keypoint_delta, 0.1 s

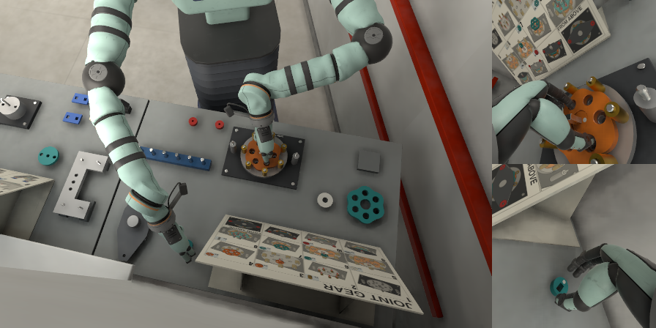R -183 893 122, 0 100 0, 46 0 -89, 37, tips 12 14 104, 20 64 106, 5 64 105. L 24 891 374, 0 100 0, -32 0 95, 29, tips 12 -9 104, 13 -63 105, 5 -38 53. Base. Camera 924, -3 93 36, 100 3 0

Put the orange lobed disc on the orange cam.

R500500500502500496498500504t500500500i500500500m500500500 L500501500498500505501500496t500501500i500499500m500500500 B500500500
